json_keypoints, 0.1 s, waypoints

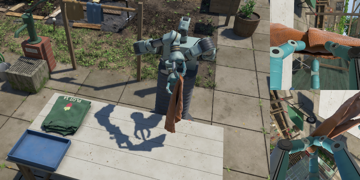R 592 38 581, 67 32 -67, -73 44 -52, 0, tips 0 -10 144, 4 -1 145, -10 2 146. L 541 39 398, 91 33 -26, 4 55 84, 44, tips 0 30 147, 26 -15 147, -26 -15 147. Base. Camera 1757 86 1523, -71 -19 -68, -27 96 1
{"right": {"points": [511.3, 0.2, 661.7, 599.0, 33.8, 586.3, 584.3, 42.6, 575.9], "thumb": [0.0, -9.6, 144.0], "index": [3.9, -0.7, 144.9], "middle": [-10.0, 2.3, 146.5]}, "left": {"points": [432.0, -0.3, 428.7, 542.4, 56.5, 424.7, 539.8, 21.4, 371.0], "thumb": [0.0, 30.2, 146.7], "index": [26.3, -15.0, 146.6], "middle": [-25.8, -15.1, 146.9]}, "base": [0.0, 0.0, 0.000]}

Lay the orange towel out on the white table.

{"right": {"points": [510.4, 0.7, 661.8, 613.6, 24.4, 597.5, 569.0, 51.9, 565.4], "thumb": [0.0, 16.4, 124.9], "index": [-30.9, -17.7, 109.1], "middle": [29.9, -16.8, 107.8]}, "left": {"points": [444.8, 5.9, 429.5, 555.2, 62.8, 424.1, 551.9, 27.0, 370.0], "index": [26.6, -14.8, 146.9], "middle": [-26.5, -15.6, 147.2]}, "base": [-0.2, 0.4, 0.000]}
